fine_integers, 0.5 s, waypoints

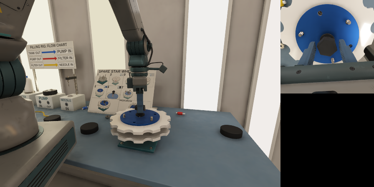R 235 -352 1002, 0 0 -100, -100 1 0, 49. Base. Camera -269 -328 1172, 97 -5 -23, -6 -100 -2
23476,-35157,100154,-22039,22334,20,4949,0,0,0

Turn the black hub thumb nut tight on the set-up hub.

23440,-35211,100132,-21157,23059,18,3249,1,0,-1
